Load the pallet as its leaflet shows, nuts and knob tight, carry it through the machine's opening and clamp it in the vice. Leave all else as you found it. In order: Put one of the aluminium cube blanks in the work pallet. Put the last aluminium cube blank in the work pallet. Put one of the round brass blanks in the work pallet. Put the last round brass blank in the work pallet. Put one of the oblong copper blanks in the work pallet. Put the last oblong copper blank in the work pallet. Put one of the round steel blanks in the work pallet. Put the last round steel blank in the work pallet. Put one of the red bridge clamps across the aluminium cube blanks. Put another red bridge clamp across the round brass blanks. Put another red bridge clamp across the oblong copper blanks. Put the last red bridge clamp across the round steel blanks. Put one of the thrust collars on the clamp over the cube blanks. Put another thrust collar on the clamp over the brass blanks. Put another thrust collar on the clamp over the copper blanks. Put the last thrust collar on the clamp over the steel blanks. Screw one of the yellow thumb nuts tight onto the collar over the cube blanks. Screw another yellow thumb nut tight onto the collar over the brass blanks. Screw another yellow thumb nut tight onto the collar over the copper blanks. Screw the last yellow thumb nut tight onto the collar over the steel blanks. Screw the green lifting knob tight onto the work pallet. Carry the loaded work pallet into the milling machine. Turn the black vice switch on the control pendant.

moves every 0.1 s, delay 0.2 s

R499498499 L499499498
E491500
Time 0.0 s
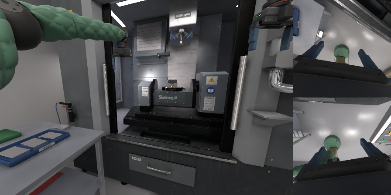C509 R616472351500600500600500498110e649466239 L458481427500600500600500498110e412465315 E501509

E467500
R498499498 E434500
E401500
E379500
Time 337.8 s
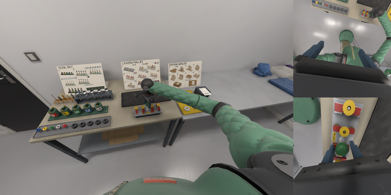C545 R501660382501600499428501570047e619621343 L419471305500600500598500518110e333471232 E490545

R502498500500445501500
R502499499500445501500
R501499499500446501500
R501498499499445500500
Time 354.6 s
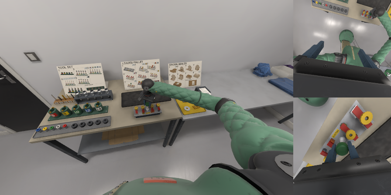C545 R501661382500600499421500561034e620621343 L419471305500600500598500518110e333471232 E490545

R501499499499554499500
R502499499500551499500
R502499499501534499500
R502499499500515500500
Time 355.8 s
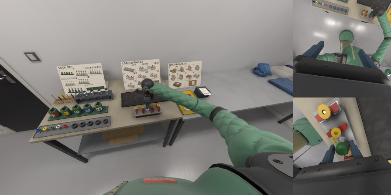C545 R501661383501600499506501600047e616631338 L420471305500600500598500518110e333471232 E490545

R501498499501460501500
R501498499501451501500e507477513
R501498499500450501500
R501499499500451500500
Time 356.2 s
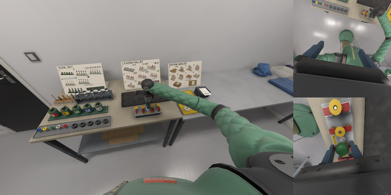C545 R501661383500600500458500591047e618625341 L419471305500600500598500518110e333471232 E490545

R501499499500449500500
R501498499500450501500
R502498500500451501500
R501498499500451501500
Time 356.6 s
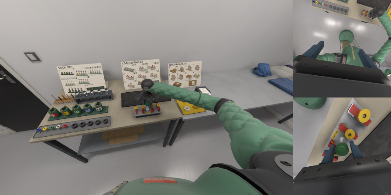C545 R501661383500600500411501546047e620619344 L419471305500600500598500518110e333471232 E490545

R501498499500450500500
R501498499500450500500
R501498499500450501500
R501498499500451501500
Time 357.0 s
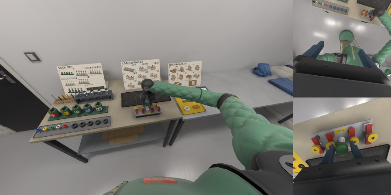C545 R501660383500600500404500473047e622612347 L419471305500600500598500518110e333471232 E490545

R502499499500450500500
R501498500500450500500
R501498499500450501500
R501498499500450501500
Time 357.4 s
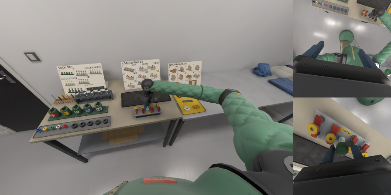C545 R501661382500600500447500415047e623605350 L419471305500600500598500518110e333471232 E490545

R501499499500454500460
R501499499500471500460e497490506
R501498499500490500460
hold
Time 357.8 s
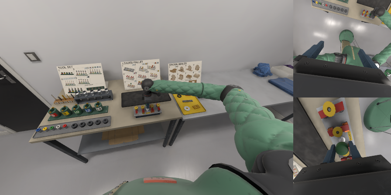C545 R501660383500600500514500401035e623599352 L419471305500600500598500518110e333471232 E490545

hold
R501496499
R501493499
R501488499
R501480499
R500468499
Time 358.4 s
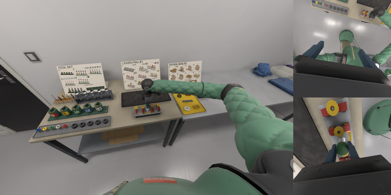C545 R501660382500600500518500402034e624598353 L419471305500600500598500518110e333471231 E490545

R500453499500500500500
R502445499
R503443499
R506442498
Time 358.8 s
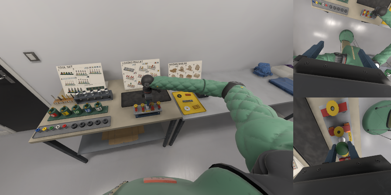C545 R501647382500600499518499402034e624591354 L420471304500600500598500518110e333471231 E490545

R509442498
R511442497
R512441497
R512442496
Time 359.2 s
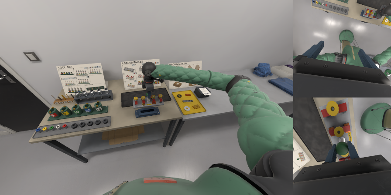C545 R503628381500600499518499402034e626584355 L420471305500600500598500518110e333471231 E490545

R512441496
R512441496e504474502
R512440496e506475501
R512442496e504473501
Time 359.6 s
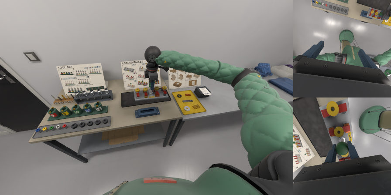C545 R508606379501600499518498402034e629574356 L420471305500600500598500518110e333471231 E490545

R512442496e503475501 Le500500507
R512440496e502475501 Le501501507
R512441496e502476501 Le502501507
R512440496e500472502
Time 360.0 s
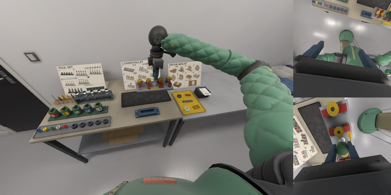C545 R513585378500600499518499402034e632564355 L420471305500600500598500518110e333472231 E490545

R511442495e501471500
R510445495e504458496
R510449496e509447490
R509455497e509452489
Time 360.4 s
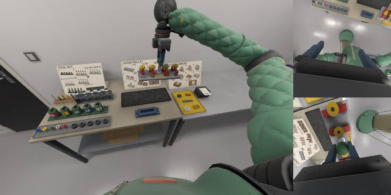C545 R518560376500600499518499402034e634547354 L420471305500600500598500518110e333471231 E490545

R507463497e506465491
R504473498e503475494
R503481500e501482496
Re500491498
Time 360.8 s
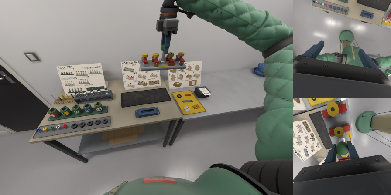C545 R521545375500600499518499402034e638530350 L420471305500600500598500518110e333471231 E490545

R501492499
hold
hold
hold
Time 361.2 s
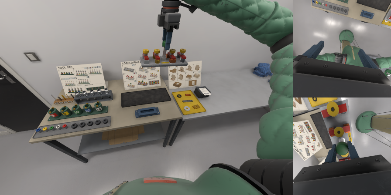C545 R522544375500600499518499402034e638528348 L420471305500600500598500518110e333471231 E490545

hold
R500492497
R500492497
R500492498
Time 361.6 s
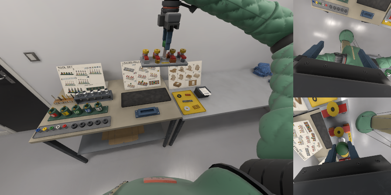C545 R522543375500600499518499402034e638528348 L420471305500600500598500518110e333471231 E490545

hold
hold
hold
E491494
E468478
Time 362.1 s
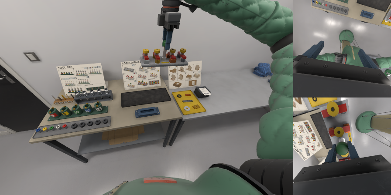C545 R522543375500600499518499402034e638528348 L420471305500600500598500518110e333471231 E490545

E438458
E416443
E413441
E435456
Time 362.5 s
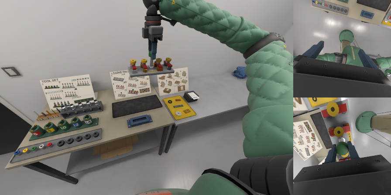C537 R491546375500600499538499407034e610531373 L406474285500600500593500538110e336475195 E478537

hold
hold
hold
hold
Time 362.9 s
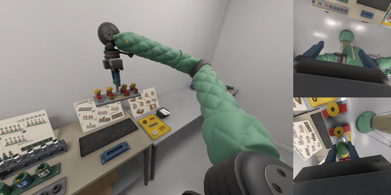C528 R459550369500600500557499418034e576534393 L395478262500600500582500557110e347478159 E465528

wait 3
B500500498
B499498492
B499497484
B499496477
